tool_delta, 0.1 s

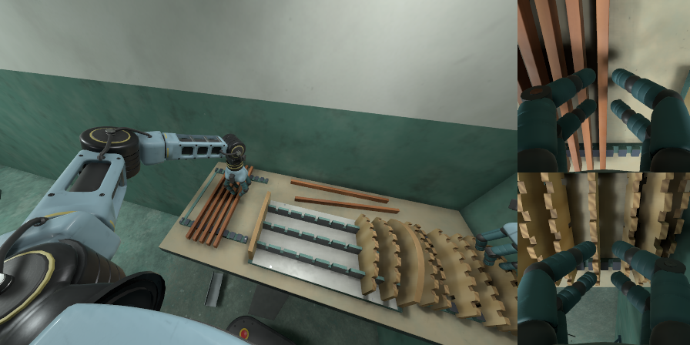R 589 454 160, -1 100 0, 96 1 -28, 15, tips 19 -15 131, 19 16 131, -19 15 131, -19 -15 131. L -85 561 465, 1 100 0, 96 -1 -29, 15, tips 19 15 131, 19 -16 131, -19 -16 131, -19 16 131. Base. Camera 620, 0 70 71, 100 0 0

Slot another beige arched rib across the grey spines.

R504560515499501500499t500500500i500500500m500500500r500501500 L500500500500500500499i500500500m500500500r500500500 B500500500
